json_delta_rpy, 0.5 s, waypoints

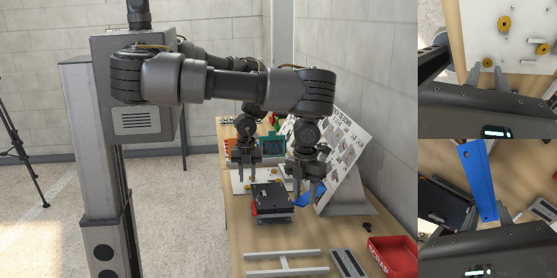R 494 -58 94, 0 0 -100, 72 -70 0, 39. L 348 205 45, 0 0 -100, 99 -17 0, 31. Base. Camera 232 -1069 637, -1 95 -32, 100 -1 -6

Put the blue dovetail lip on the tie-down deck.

{"right": {"position": {"x": -14.8, "y": 37.9, "z": 7.9}, "rotation": {"roll": -0.1, "pitch": 0.0, "yaw": -41.0}, "grip": 0.27}, "left": {"position": {"x": -0.2, "y": 0.0, "z": 0.0}}, "base": {"forward": -0.1, "left": 0.0, "turn_left": 0.0}}
